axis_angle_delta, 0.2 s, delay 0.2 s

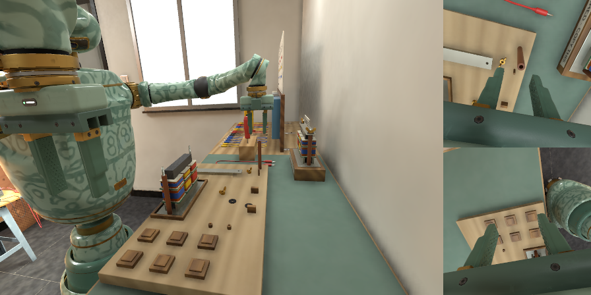R 421 -365 236, 0 0 -100, -100 -1 0, 57. L 609 196 179, 0 -1 -100, 100 1 0, 38. Base. Camera 665 -562 348, -24 93 -29, 97 23 -7

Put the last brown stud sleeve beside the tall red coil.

right position: 0.0 0.0 0.0
left position: 0.5 0.6 -1.5; rotation: 0.74 -0.67 -0.03 0.5
base: 0.0 0.0 0.0
